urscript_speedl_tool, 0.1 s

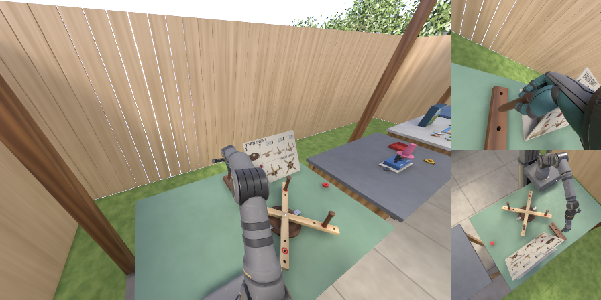R 25 573 677, 0 100 1, 17 -1 98, 11, tips 13 27 104, 18 50 105, 3 50 105. Base. Camera 727, 0 55 84, 100 0 0

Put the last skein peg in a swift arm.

speedl(in_tool([-0.071, -0.221, -0.078, 0.00, 0.00, 0.00]), a=5)
rq_move(255)
set_thumb([-0.001, 0.010, 0.000])
set_index([0.000, 0.000, 0.000])
set_middle([0.009, -0.001, -0.009])
set_base([0.000, 0.000, 0.00])
